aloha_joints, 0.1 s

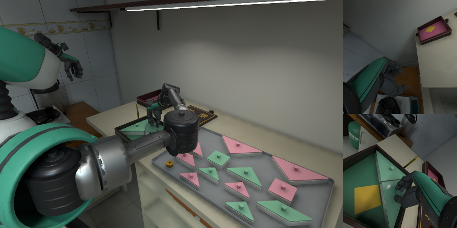R joints 98 26 -89 68 110 -59 -42, 614 -17 43, 1 -1 -100, 22 98 0, 15, tips 15 32 125, 24 61 125, 6 62 125, -10 42 58, -21 41 53. L joints 77 72 -30 99 69 -94 25, 533 425 244, 1 -1 -100, -99 -16 -1, 36, tips 15 -22 125, 21 -72 126, 4 -73 125, -12 -73 122, -27 -75 109. Torso joints 187. Base. Camera -50 -548 529, 75 49 -46, 53 -85 -3
[1.349, 1.255, -0.528, 1.722, 1.208, -1.639, 0.435, 0.37, 0.015, -0.022, 0.125, 0.021, -0.072, 0.126, 0.004, -0.073, 0.125, -0.012, -0.073, 0.122, -0.027, -0.075, 0.109, 1.714, 0.447, -1.547, 1.190, 1.923, -1.034, -0.726, 0.15, 0.015, 0.032, 0.125, 0.024, 0.061, 0.125, 0.006, 0.062, 0.125, -0.010, 0.042, 0.058, -0.021, 0.041, 0.053, 0.187, 0.000, 0.000, 0.000]

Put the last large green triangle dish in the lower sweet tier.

[1.350, 1.254, -0.528, 1.722, 1.208, -1.639, 0.435, 0.37, 0.015, -0.022, 0.124, 0.021, -0.072, 0.126, 0.004, -0.073, 0.125, -0.012, -0.073, 0.122, -0.027, -0.075, 0.109, 1.713, 0.447, -1.547, 1.190, 1.923, -1.034, -0.727, 0.21, 0.015, 0.028, 0.125, 0.024, 0.064, 0.126, 0.006, 0.063, 0.126, -0.010, 0.042, 0.062, -0.021, 0.039, 0.057, 0.187, 0.000, 0.000, 0.000]
